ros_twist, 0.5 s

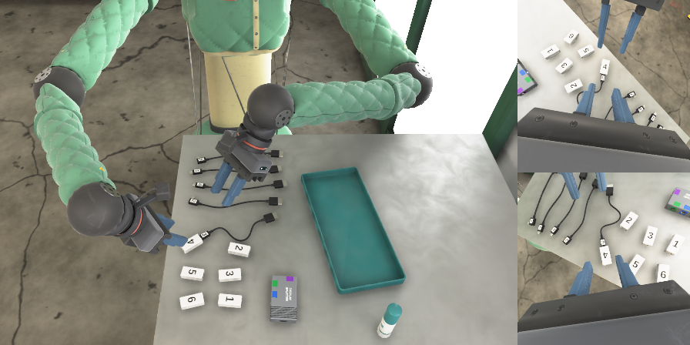R 962 -191 75, -30 49 -82, 85 52 0, 42. L 903 -89 112, 30 -49 -82, -85 -52 0, 31. Camera 1497 -75 839, -66 7 -75, 10 100 0

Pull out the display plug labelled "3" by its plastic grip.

right_twist: {linear: {x: -0.011, y: 0.024, z: -0.094}, angular: {x: 0.00, y: 0.00, z: 0.01}}
right_gripper: {position: 0.042}
left_twist: {linear: {x: 0.040, y: -0.065, z: -0.153}, angular: {x: 0.00, y: 0.01, z: 0.01}}
left_gripper: {position: 0.031}
